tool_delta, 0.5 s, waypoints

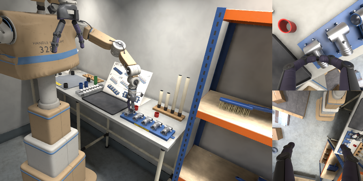R -243 129 673, 0 100 0, 38 0 92, 126, tips 0 -74 146, 0 74 147. L 21 624 1088, -1 100 1, 36 1 -93, 5, tips 0 11 130, 0 -10 130. Base. Camera 670, 4 39 92, 99 -10 0

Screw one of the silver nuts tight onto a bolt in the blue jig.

R500500500500500500500 L500500500500500604495t500496498i500507496 B500500500
